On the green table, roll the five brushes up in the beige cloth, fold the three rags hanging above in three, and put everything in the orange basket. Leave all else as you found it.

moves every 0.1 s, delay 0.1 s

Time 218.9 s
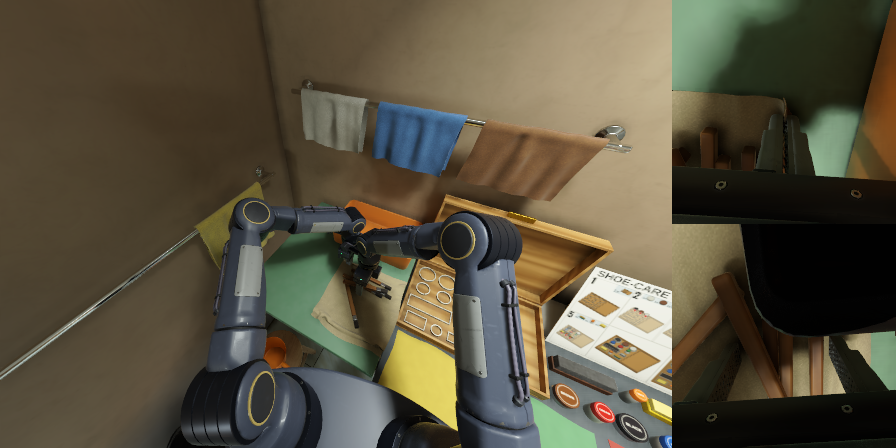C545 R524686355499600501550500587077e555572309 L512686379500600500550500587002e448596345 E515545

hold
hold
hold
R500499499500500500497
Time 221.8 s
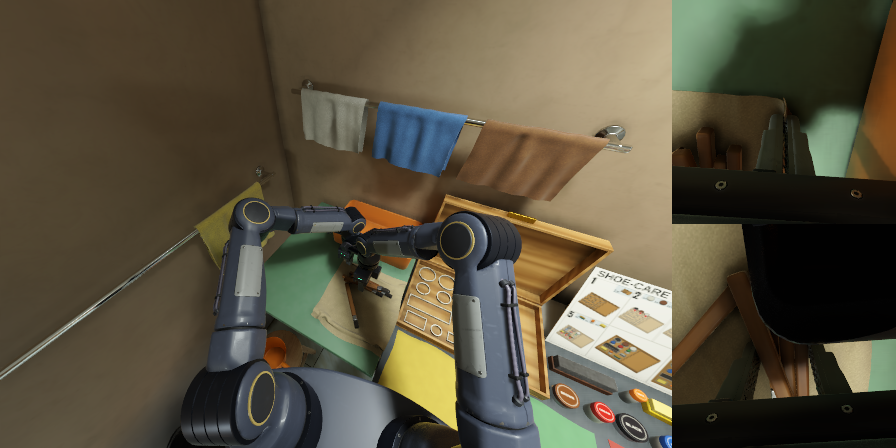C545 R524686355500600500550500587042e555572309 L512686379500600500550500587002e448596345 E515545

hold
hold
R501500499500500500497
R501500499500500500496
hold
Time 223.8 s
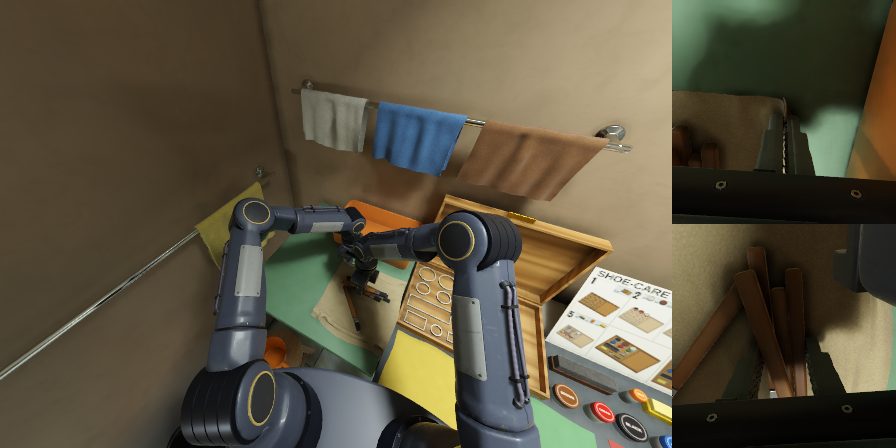C545 R521686351500600500550500587036e553570307 L512686380500600500550500587002e448596345 E515545

hold
hold
R501496499
R501493499
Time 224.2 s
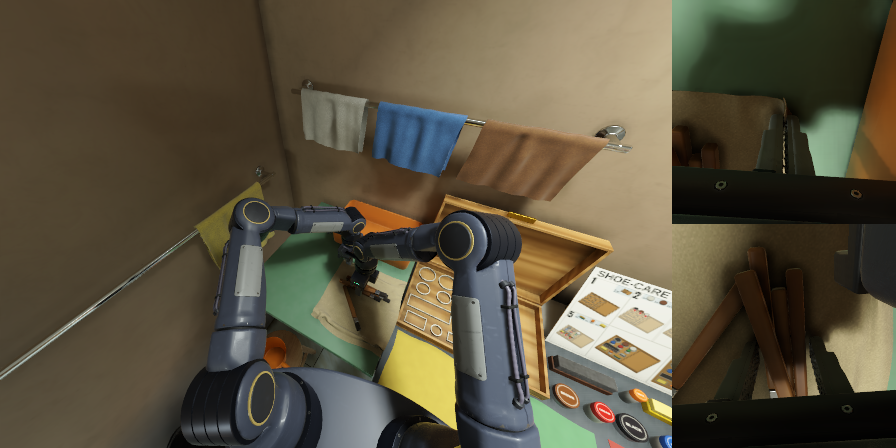C545 R521686351500600500550500587044e553570307 L512686380500600500550500587002e448596345 E515545

R500491499
R500490499
R500489498501502500500
R500488497500504500500
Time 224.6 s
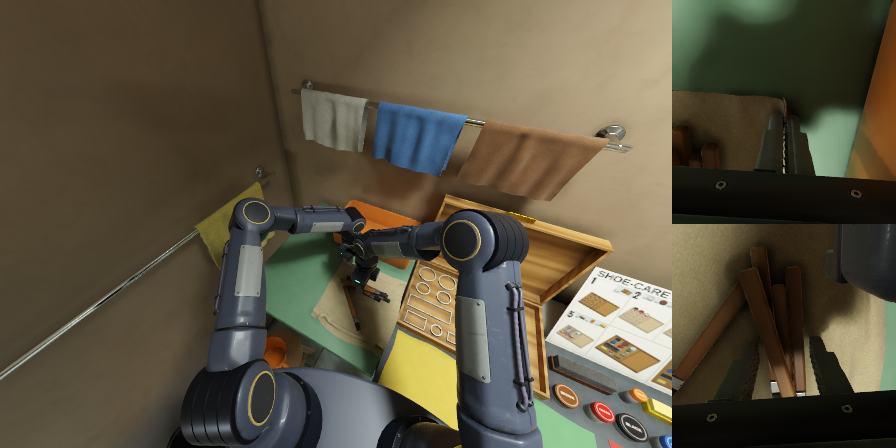C545 R522682351500600500550500587044e554568306 L512686380500600500550500587002e448596345 E515545

R499488497500505500500
R499488497500506500500
R497493492500511500500
R495497488500516500497
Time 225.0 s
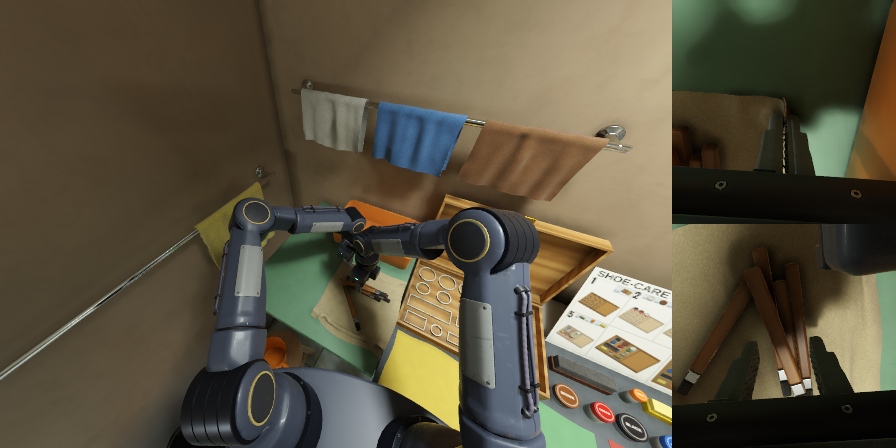C545 R521677350500600500557500582044e554565303 L512686380500600500550500587002e448596345 E515545

R494499486500518500500
R493499485500519500500
R493500485500519500500
R493500486500518500500
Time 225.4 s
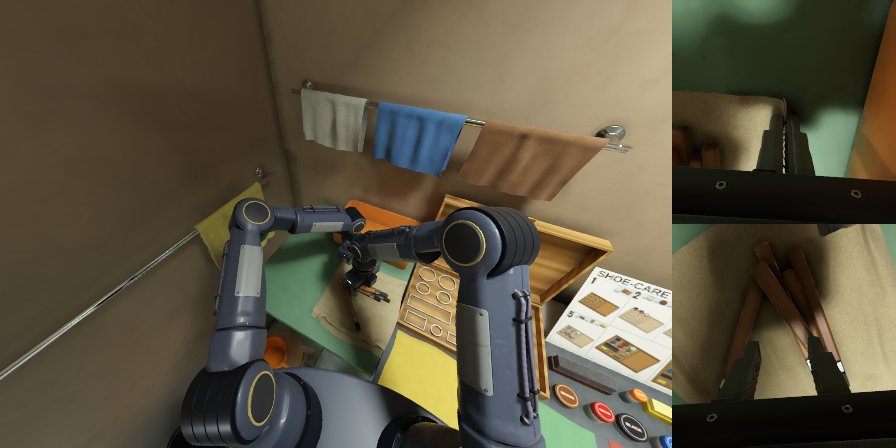C545 R518677344500600501577500564041e550561300 L512686380500600500550500587002e448596345 E515545

R494499486500519500500
R493500485500519501497
R493503485500518501500
R493506486500517500500
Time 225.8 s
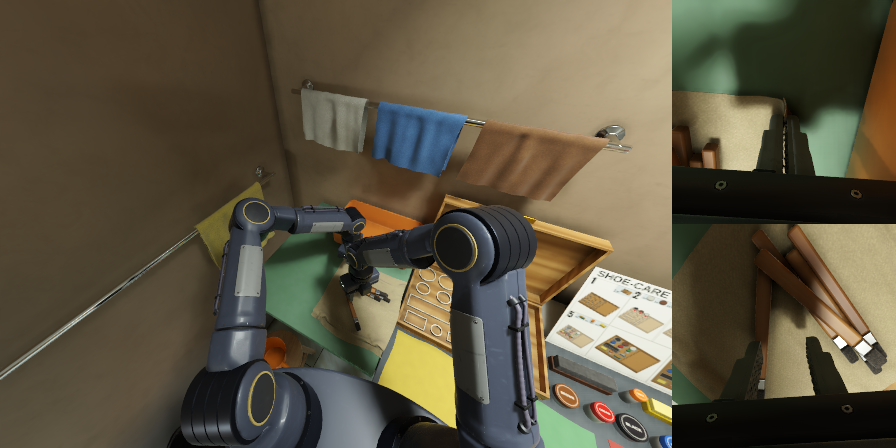C545 R515677339499600501592500540038e545559297 L512686380500600500550500587002e448596345 E515545

R493508486500516500500
R493507487500515500500
R496504491500510500500
R499501496500503500497
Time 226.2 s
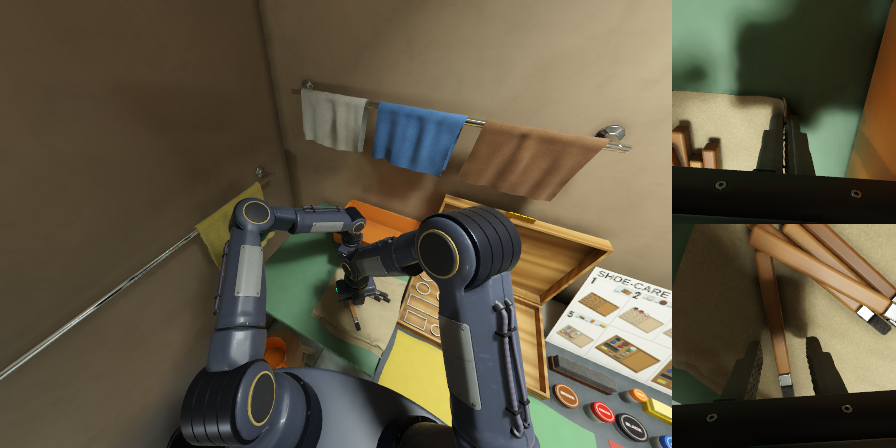C545 R512680333500600501598500519038e539558295 L512686380500600500550500587002e448597345 E515545

R500500499500500500500
hold
hold
hold
R500502500500498500500
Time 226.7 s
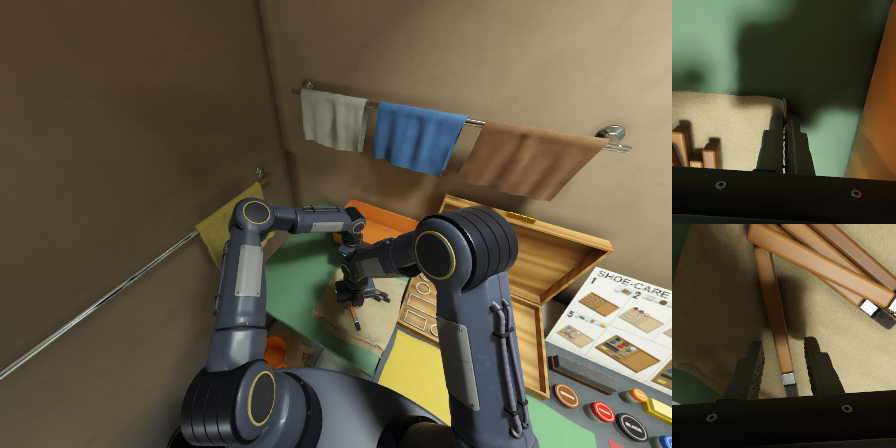C545 R512681333500600500598500518035e538558295 L512686380500600500550500587002e448597345 E515545

R499506501500497500497
R498508501500497500500
R498508501500496500497
R498507501500496500500
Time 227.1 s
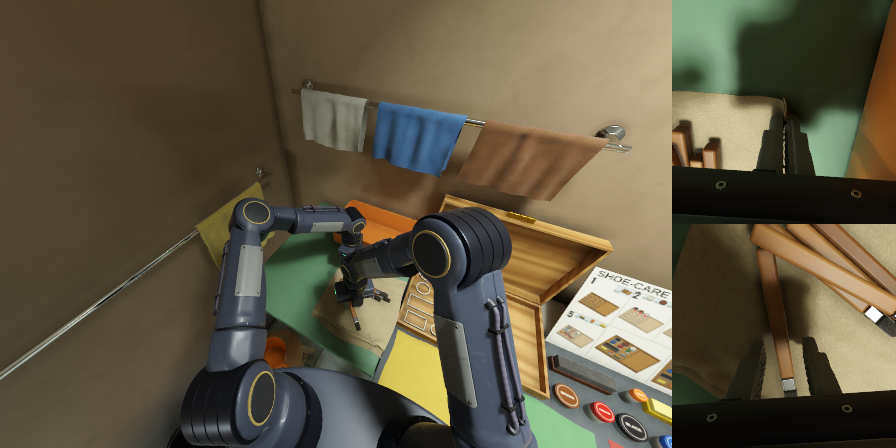C545 R512683334500600500598500521032e537560297 L512686380500600500550500587002e448597345 E515545

R499507501500497500500
R500505500500498500500
R500501500
hold
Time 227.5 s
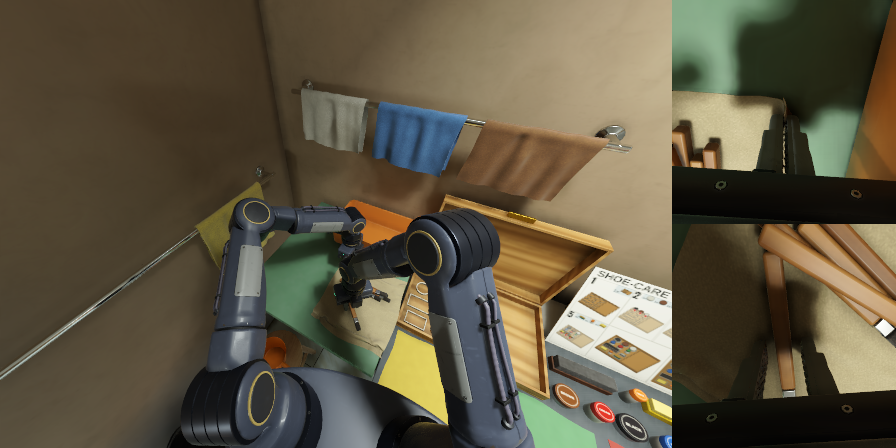C545 R511686334500600500597500525029e537562299 L512686380500600500550500587002e448596345 E515545

R500499499500500500497
hold
hold
hold
R500500499501500500497
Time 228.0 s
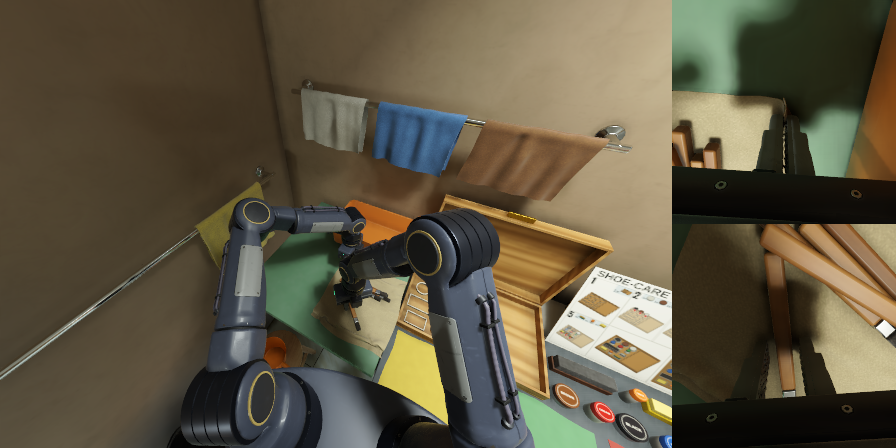C545 R511686334500600500597500525026e537562299 L512686380500600500550500587002e448596345 E515545

hold
hold
hold
R501499499500500501497
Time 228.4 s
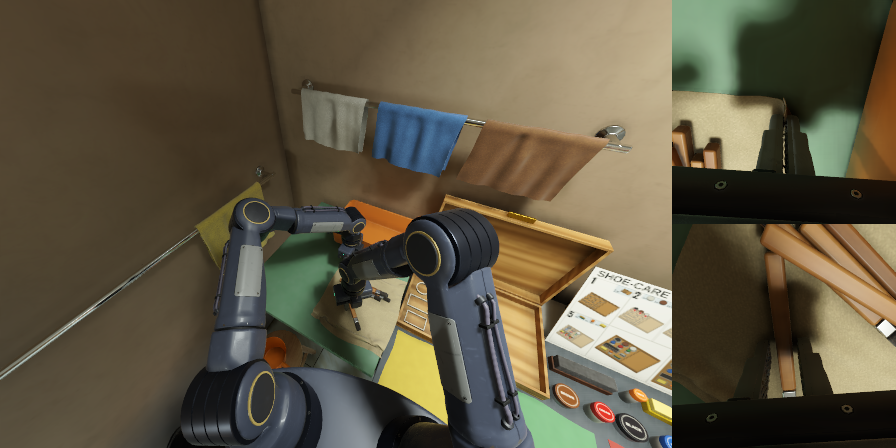C545 R511686334500600501597500525023e536562299 L512686380500600500550500587002e448597345 E515545

hold
R500499499500500500497
hold
R500500500500500500497
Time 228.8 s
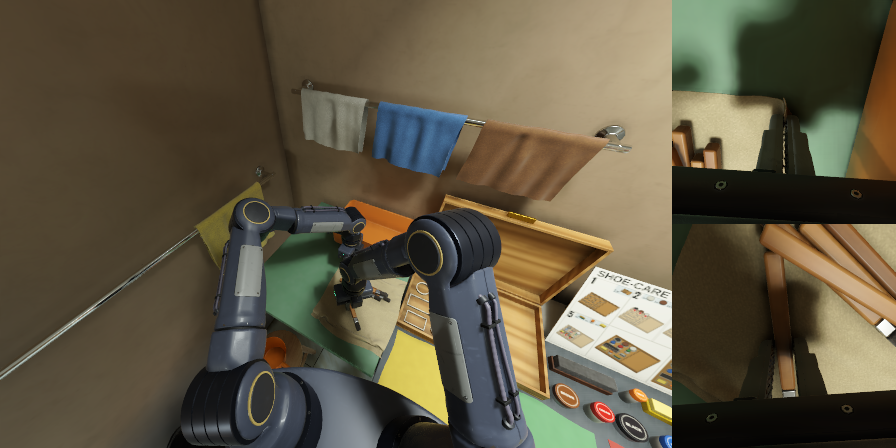C545 R511686334500600501597500525017e537562299 L512686380500600500550500587002e448596345 E515545

hold
R501499499500500500497
hold
hold
R500500499
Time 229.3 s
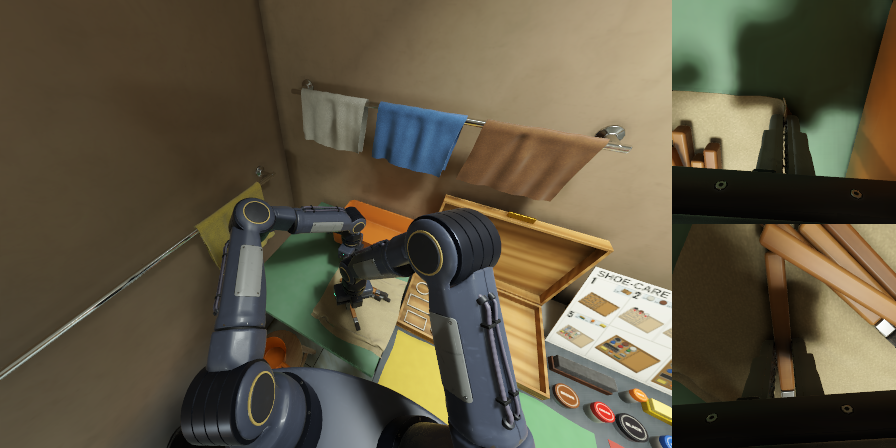C545 R511686334500600500597500525014e537562299 L512686380500600500550500587002e448597345 E515545

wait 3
R500496498
R500493498
R501491498
R501490498
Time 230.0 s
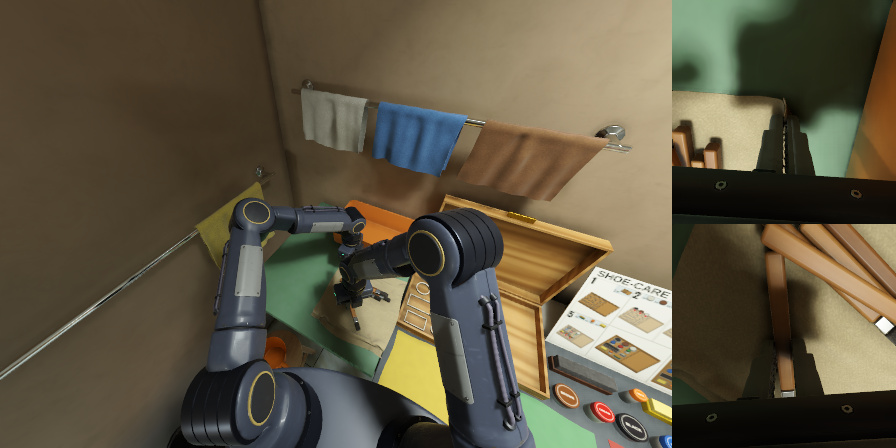C545 R511684334500600501597500525014e537561298 L512686380500600500550500587002e448596345 E515545

R502487499500497500500
R502485501500494500500
R503487504500493500500
R504489506500492500500
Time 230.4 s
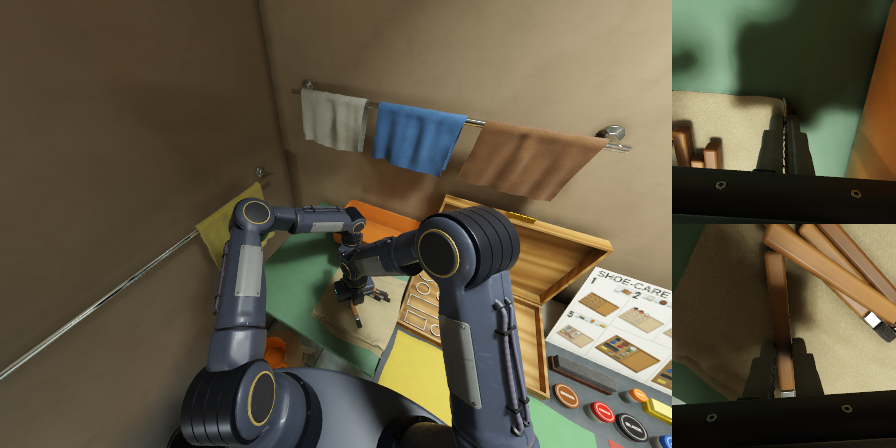C545 R512680334500600500596500530014e540558296 L512686380500600500550500587002e448597345 E515545

R506493507500489500500
R506496508500485500500
R508498509500484500500
R509498509500484500500
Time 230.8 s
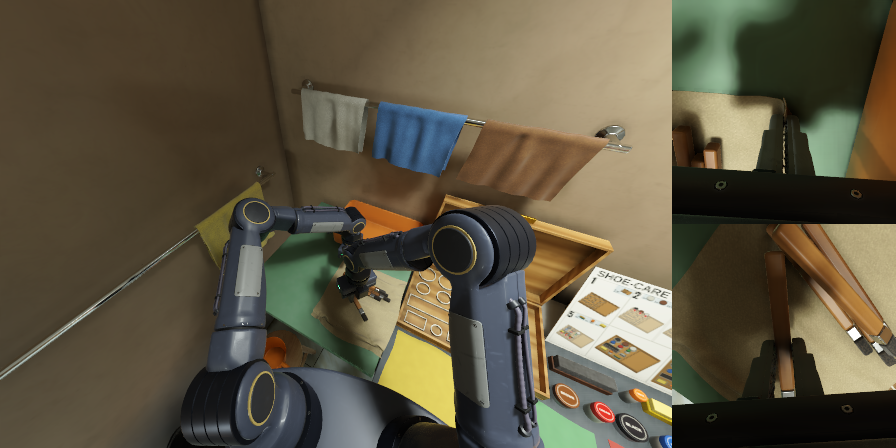C545 R514676337500600500590500545014e544558296 L512686380500600500550500587002e448597345 E515545

R510498510501483500500
R511499511501483500500
R511499512500483500500
R512499512500483500500
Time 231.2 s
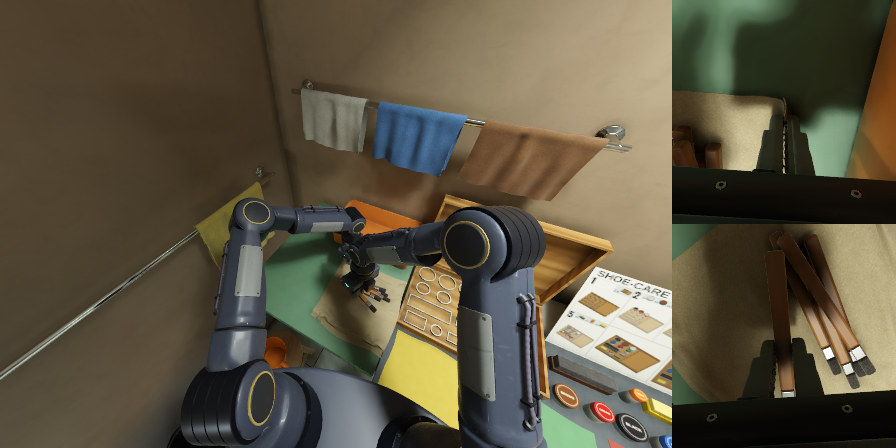C545 R518676342499600501576500565014e550560299 L512686380500600500550500587002e448596345 E515545

R511499510500484500500
R510500511500484500500
R509501510500486499500
R508502510501487500500
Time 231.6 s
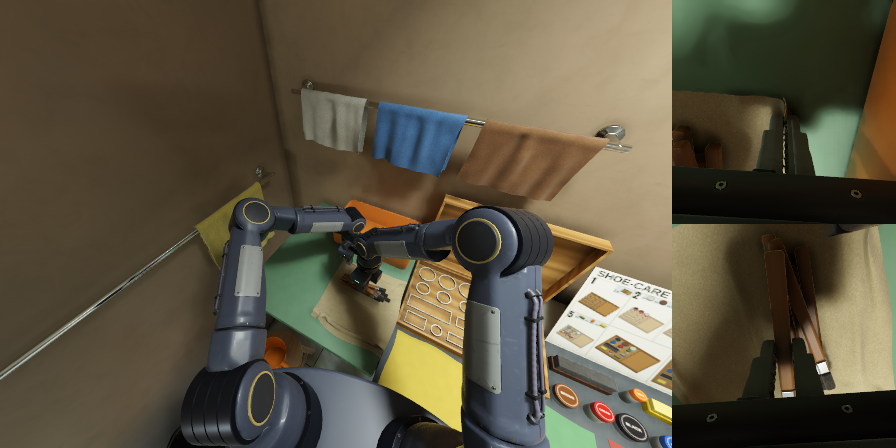C545 R522676347499600500558500581014e555562301 L512686380500600500550500587002e448596345 E515545

R507503510501488500500
R507504509500489500500
R504503505500493500500
hold
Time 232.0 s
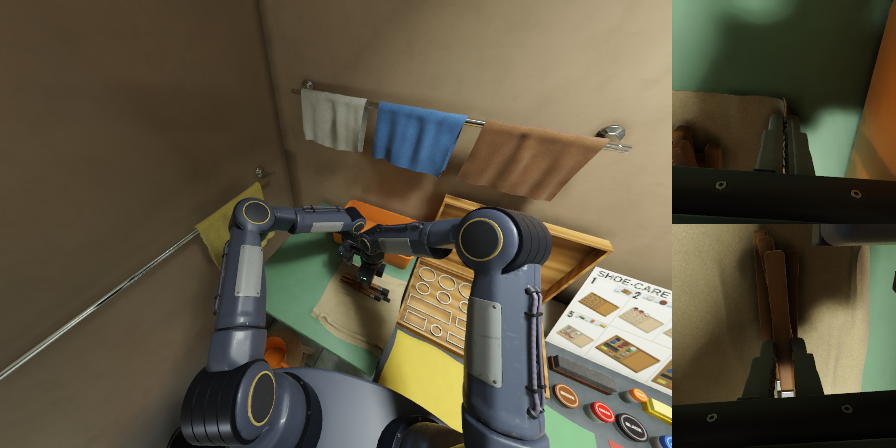C545 R525677352500600500542500591014e558566304 L512686380500600500550500587002e448596345 E515545

hold
R501499499
R500499498
R497500494
R493501490500499500500
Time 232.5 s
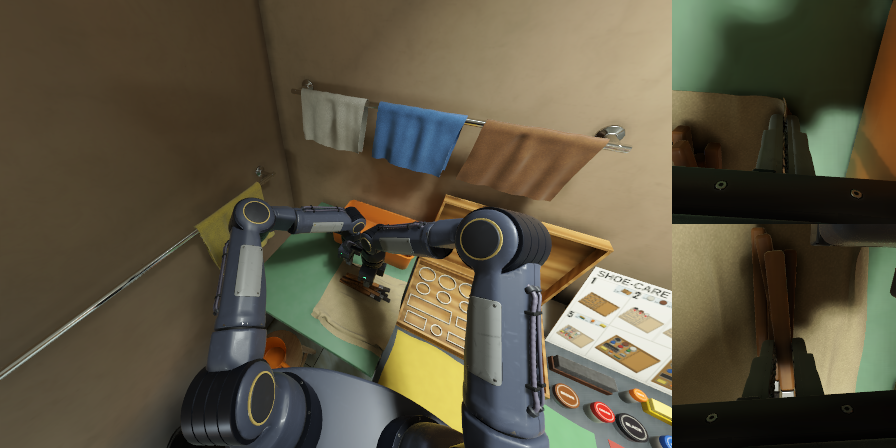C545 R526678352499600501540500591014e559566304 L512686380500600500550500587002e448596345 E515545

R492501487
R492501487500499500500
R495503492
R498506496
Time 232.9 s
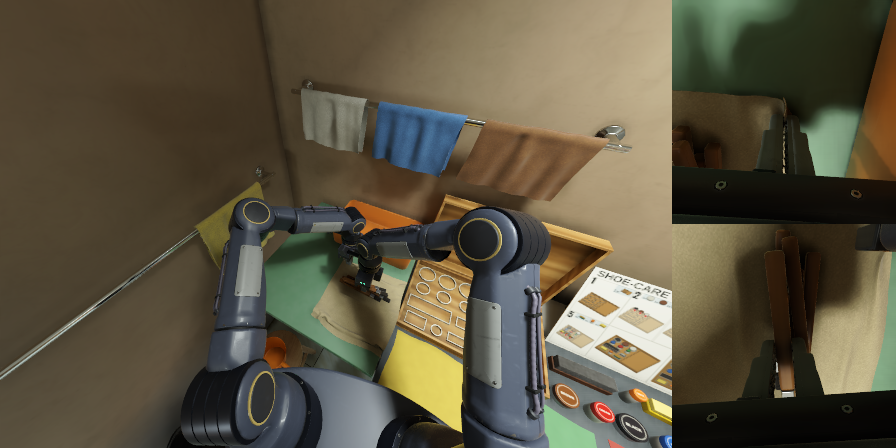C545 R523678348500600501539500592014e557564303 L512686380500600500550500587002e448596345 E515545

R500507498
R500508499
R500506500
R501502501
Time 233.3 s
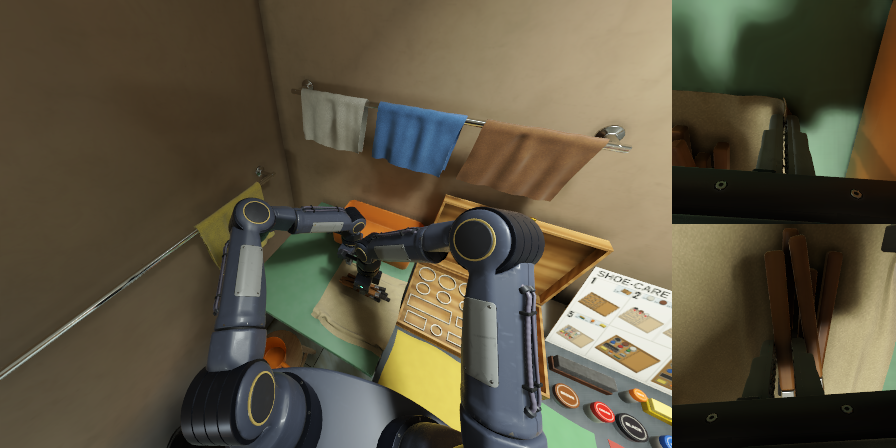C545 R522681347500600500539500592014e556566304 L512686380500600500550500587002e448596345 E515545

R502500501
R502500501
hold
R500500500500500500504
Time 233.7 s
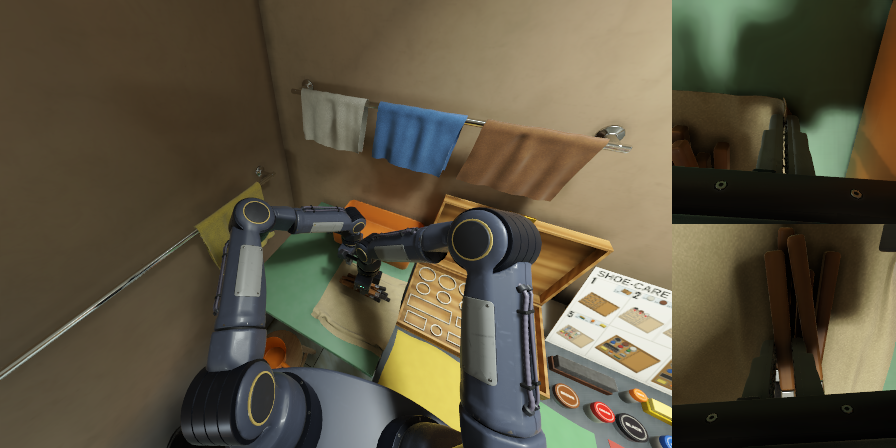C545 R523682347499600500539500592014e556566305 L512686380500600500550500587002e448596345 E515545

hold
hold
hold
hold
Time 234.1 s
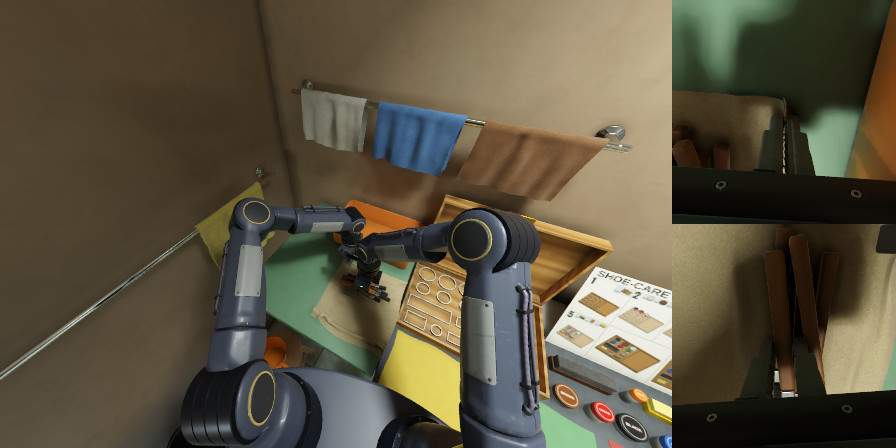C545 R523682348499600500539500592018e556567305 L512686380500600500550500587002e448596345 E515545

R500496499
R500493499
R500492499
R500492499500500500517
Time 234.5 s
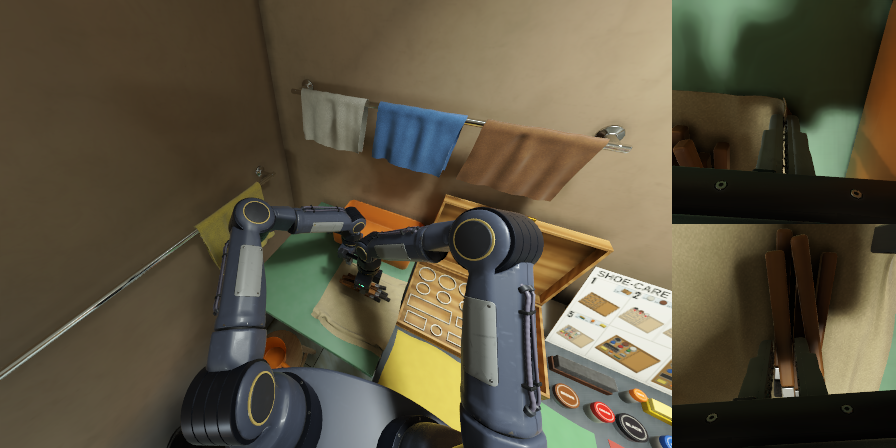C545 R523680348500600500539500592018e556566304 L512686380500600500550500587002e448596345 E515545

R501494501
R502497504500502500534
R502500505
R502500505500502500500
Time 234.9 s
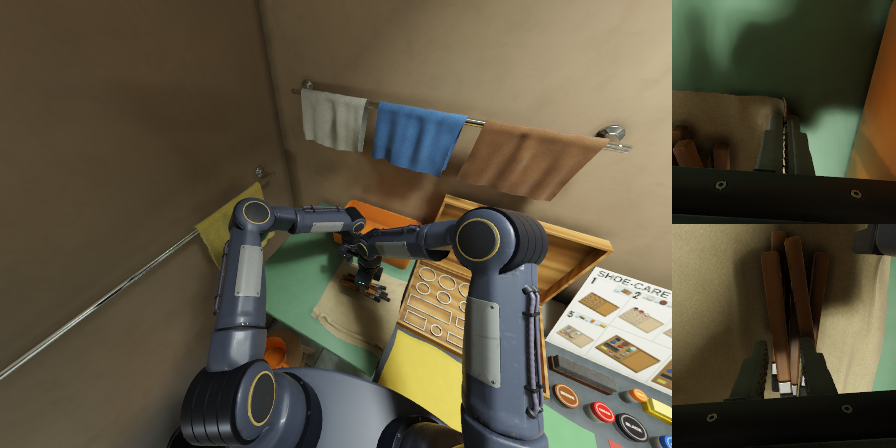C545 R523679349500600500541500591035e557565304 L512686380500600500550500587002e448596345 E515545

hold
hold
hold
R500501500500502500503
R501502501500504500506
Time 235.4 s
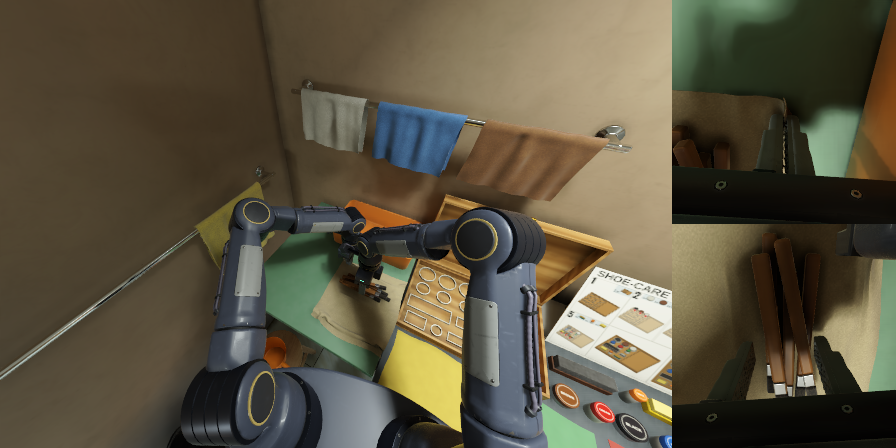C545 R523679350500600500542500591052e557566304 L512686380500600500550500587002e448596345 E515545

R501503501500505500500
R501503500501505500500
R500505500
R500507499500502500500
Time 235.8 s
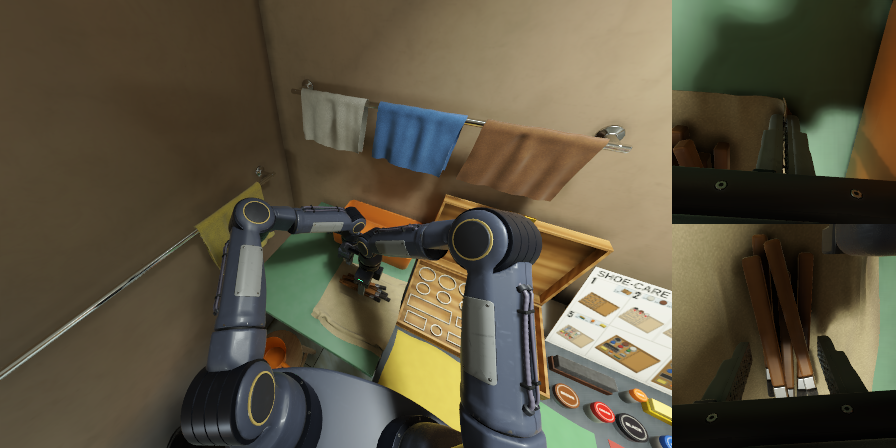C545 R524680351500600500548500588058e556566305 L512686380500600500550500587002e448596345 E515545

R501508499
R501508499
R500508499
R500508499500501500500
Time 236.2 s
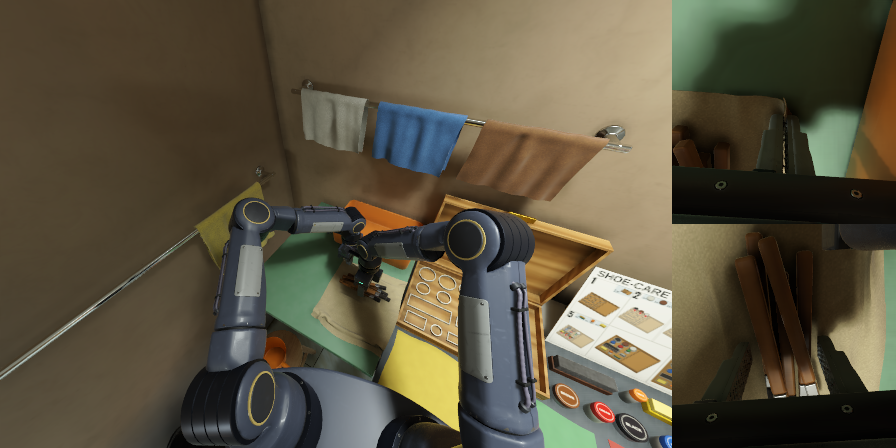C545 R524683351500600500549500587058e556568306 L512686380500600500550500587002e448596345 E515545

hold
hold
hold
R500499499500500500497
R500500499500500500496
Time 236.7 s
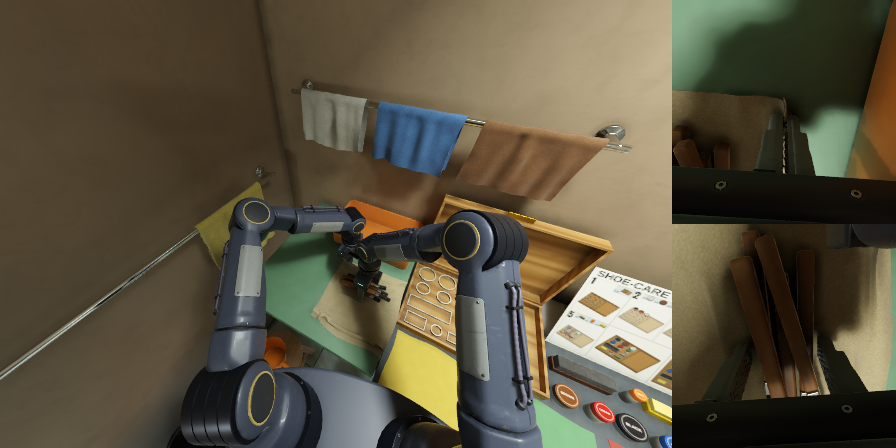C545 R524686351500600500550500587058e555569307 L512686380500600500550500587002e448596345 E515545

hold
hold
R500499500
hold
R500499499500500500497
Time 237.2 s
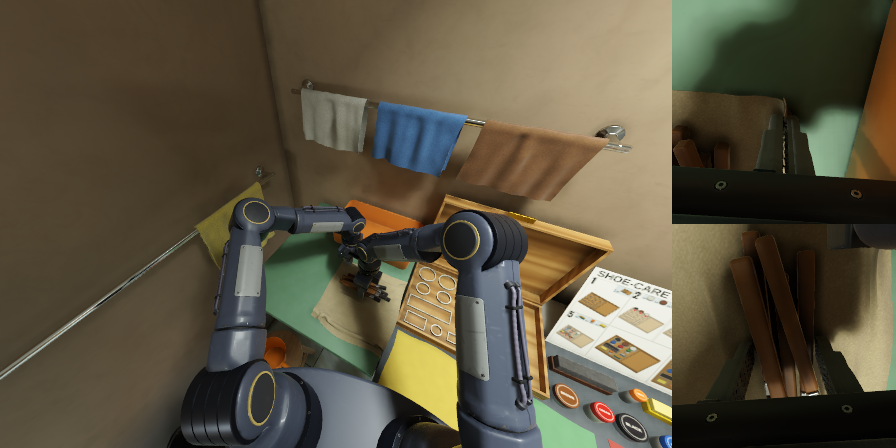C545 R524686351500600500550500587054e555570307 L512686380500600500550500587002e448596345 E515545

R500499499500500500496
R500499499500500500497
hold
R500500499501500500497
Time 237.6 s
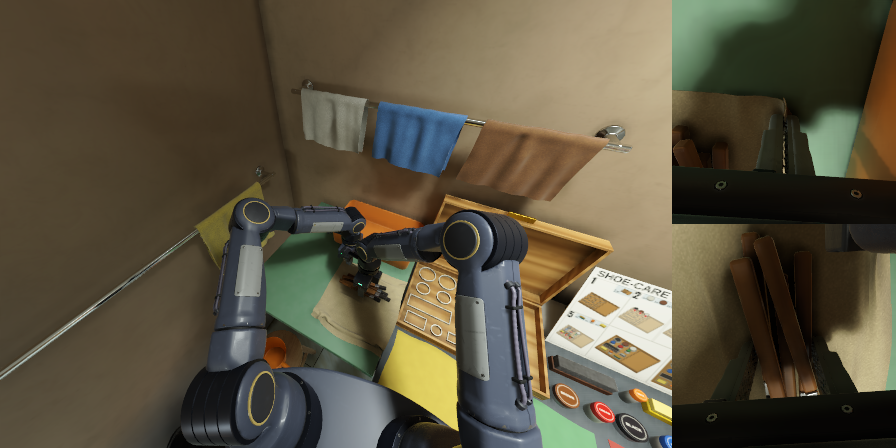C545 R524686351500600500550500587048e555570307 L512686380500600500550500587002e448596345 E515545

hold
R500499499500500500497
hold
hold
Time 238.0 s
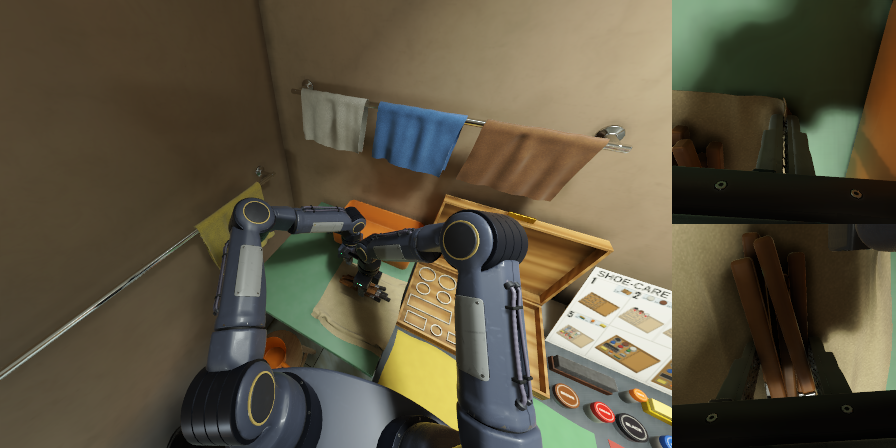C545 R524686351500600501550500587042e555569307 L512686380500600500550500587002e448596345 E515545

hold
R501500499500500500497
hold
R500500499500500500497
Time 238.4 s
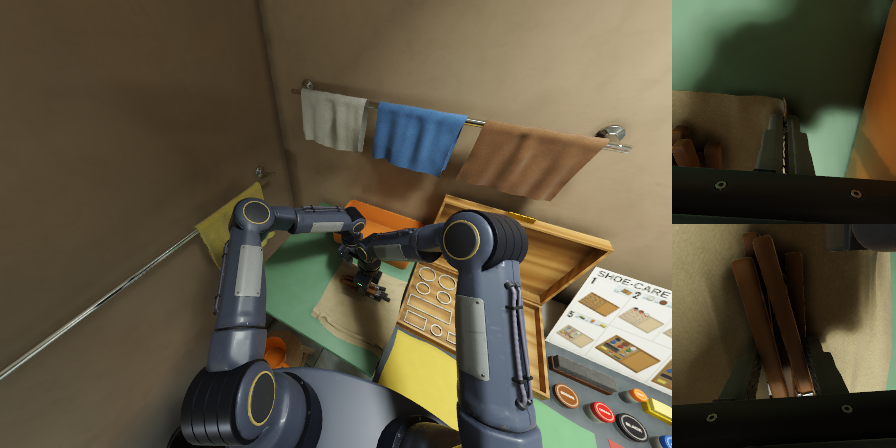C545 R524686351500600500550500587039e555569307 L512686380500600500550500587002e448596345 E515545

hold
R500499499500500500497
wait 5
R500499499500500500505
hold
hold
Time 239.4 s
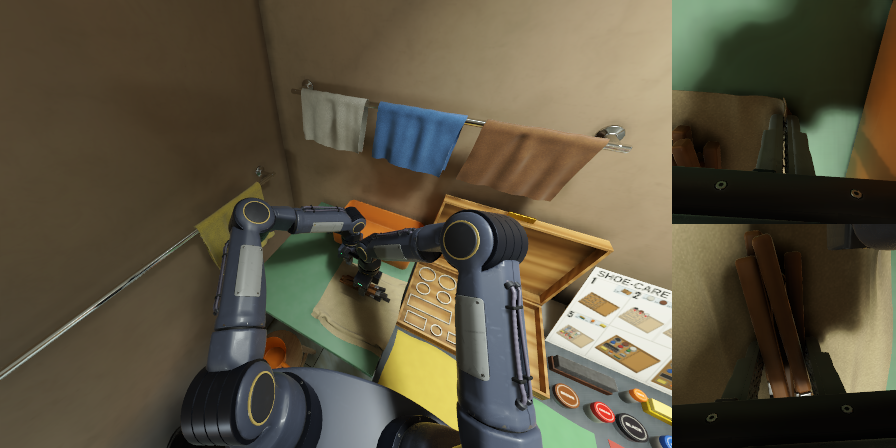C545 R524686351500600500550500587036e555569307 L512686380500600500550500587002e448596345 E515545

hold
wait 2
R500498499
R500495499
R500492499
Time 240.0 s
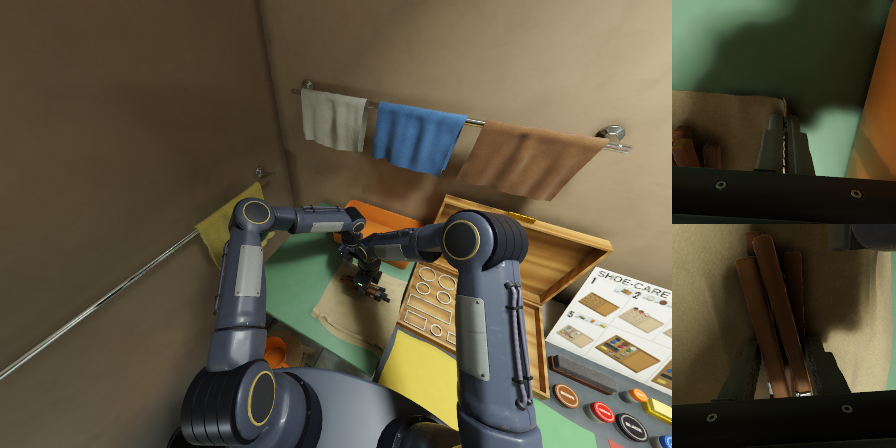C545 R524685351500600500550500587041e555569307 L512686380500600500550500587002e448596345 E515545

R500491499
R500493499
hold
hold
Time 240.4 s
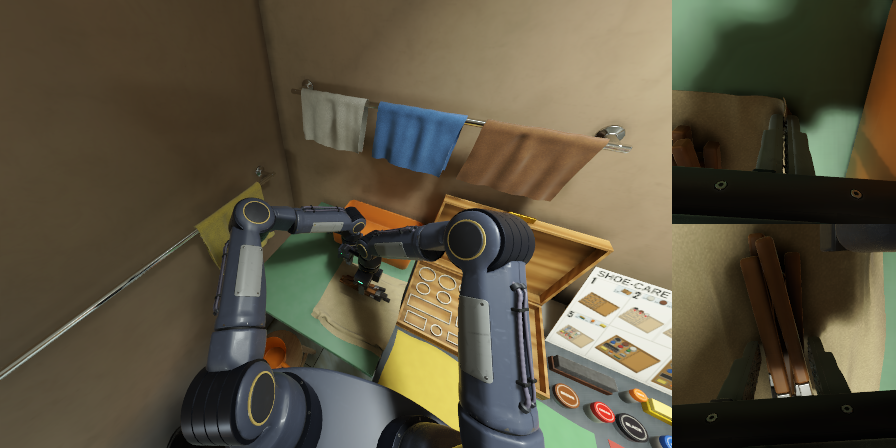C545 R524682351500600500550500587041e556568306 L512686380500600500550500587002e448596345 E515545

R500499499501500500497
R500499500501500500496
R500500500500500500500
R501500499
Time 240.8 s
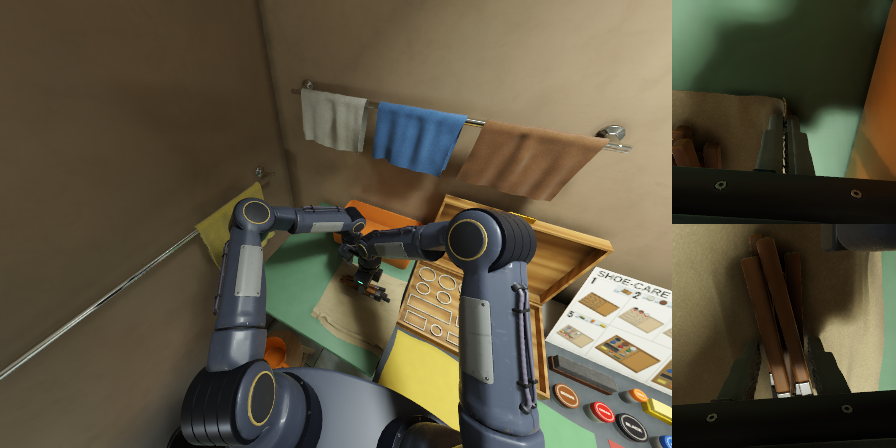C545 R524682351500600501550499587041e555567305 L512686380500600500550500587002e448596345 E515545

R501500499500500500497
R500499499
R500499499500500500497
hold
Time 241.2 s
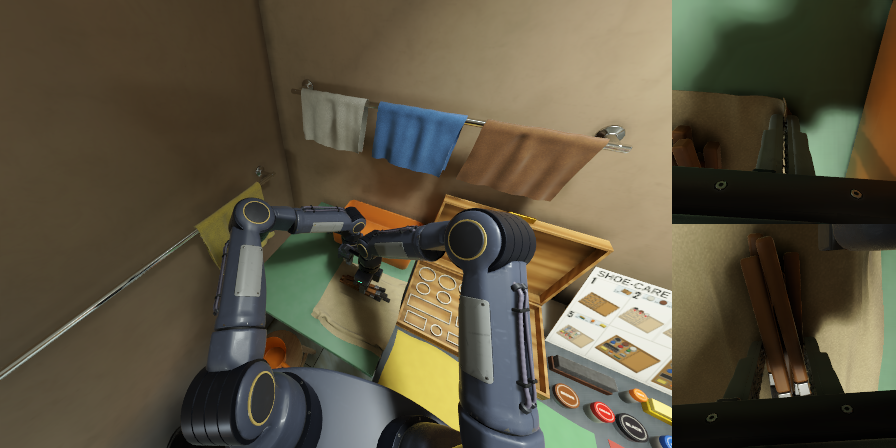C545 R524682351500600500550500587034e556567305 L512686380500600500550500587002e448596345 E515545

hold
R500500499500500500497
hold
R500500499500500500497
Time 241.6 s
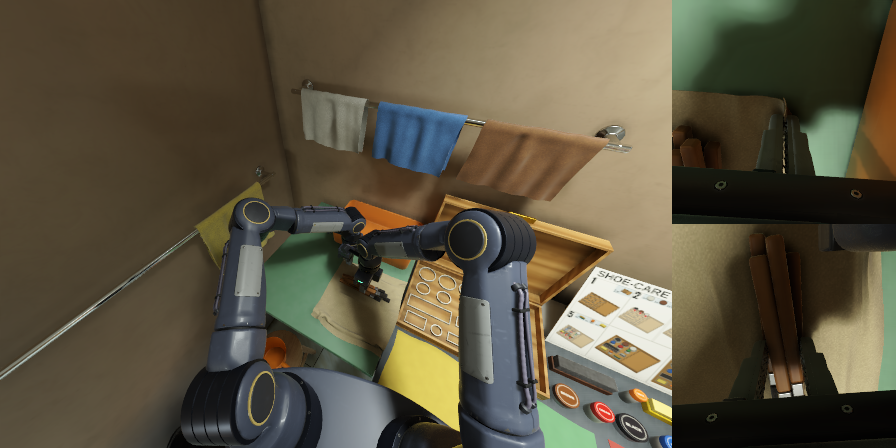C545 R524682351500600500550500587028e556567305 L512686380500600500550500587002e448596345 E515545

hold
R500499499500500500497
hold
hold
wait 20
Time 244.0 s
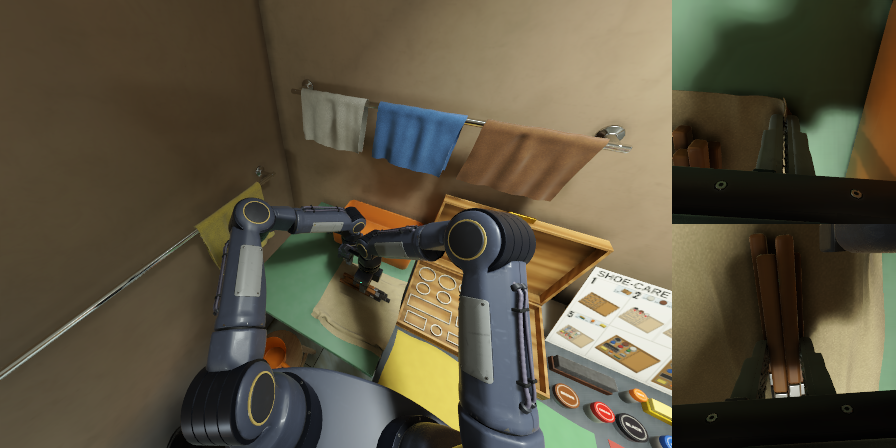C545 R524682351500600500550500587026e556568306 L512686380500600500550500587002e448596345 E515545

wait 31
R500499499500500500509
hold
hold
hold
hold
hold
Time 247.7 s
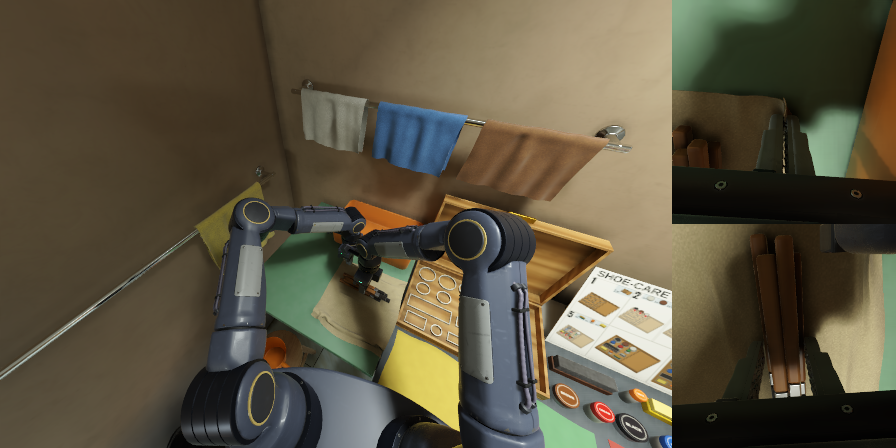C545 R524682351500600500550500587035e556567305 L512686380500600500550500587002e448596345 E515545

R501497499
R501493499
R500490499
R500489499
R505490500501500501497
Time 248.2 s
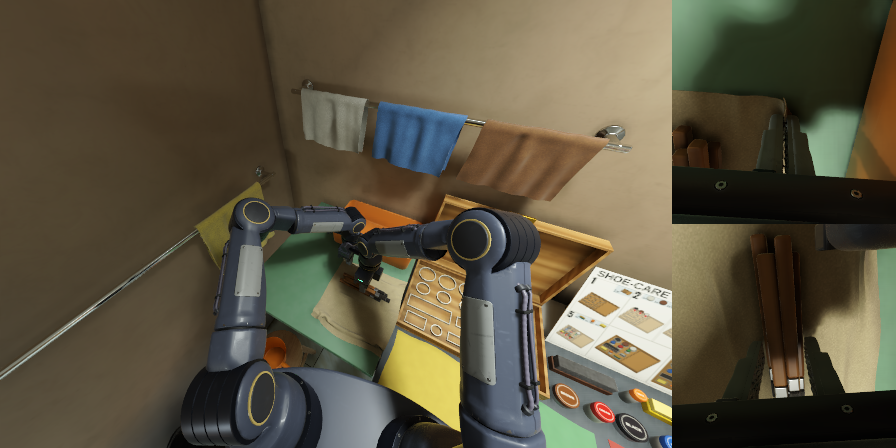C545 R524680351500600500550500587035e556566304 L512686380500600500550500587002e448596345 E515545

R513493502502500502500
R519495503502500502500
R520496503501500502500
R520496503501500503496
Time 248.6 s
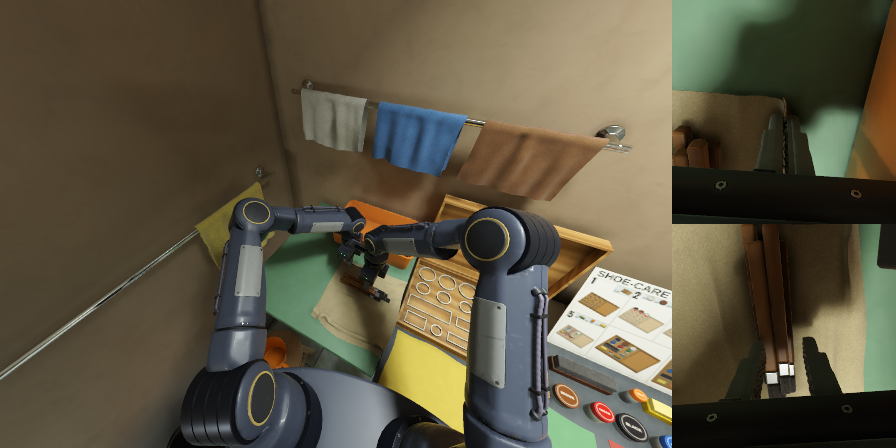C545 R528677352498600502550499587032e561564302 L512686380500600500550500587002e448596345 E515545

R521496503502500503500
R523497503502500503500
R524501502502500503500
R528504502502500503496
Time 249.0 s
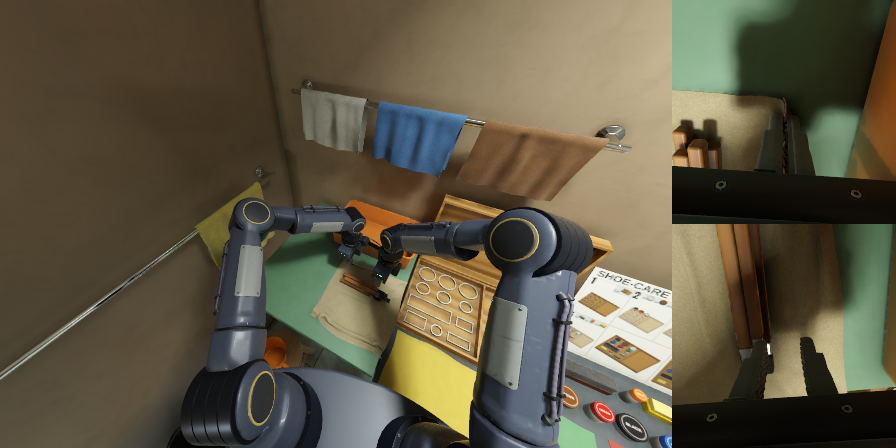C545 R537675353493600504550500587028e569563300 L512686380500600500550500587002e448596345 E515545

R528505502502500503500
R528505503502500503500
R528505502502500504500
R523507502
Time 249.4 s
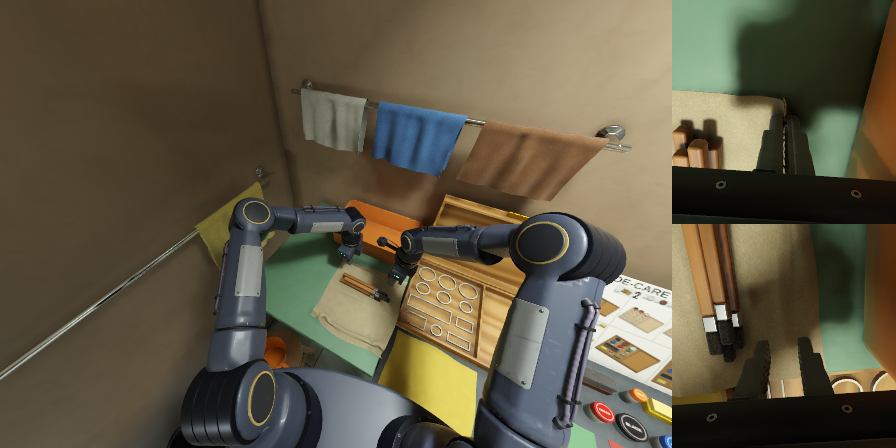C545 R549678355489599507550500587024e578565298 L511686380500600500550500587002e448596345 E515545

R515510502501500501500
R507512502500500500497
R505512501
R504509500
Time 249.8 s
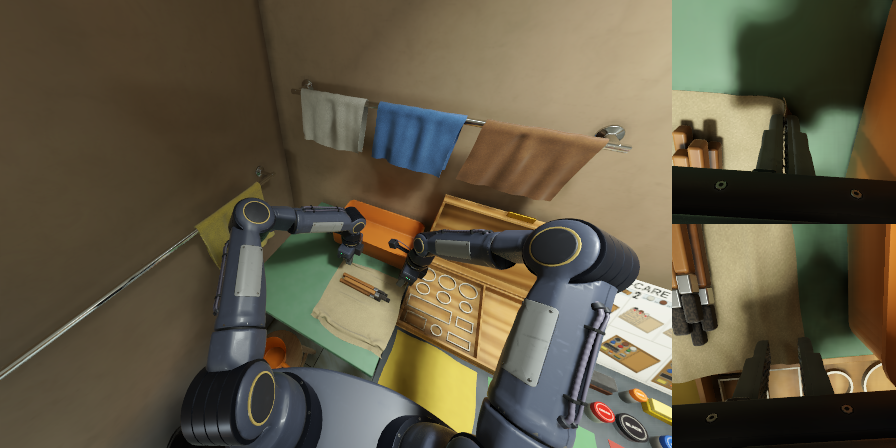C545 R556682356486599508550500587024e584568299 L511686380500600500550500587002e448596345 E515545

R502504500
hold
hold
hold
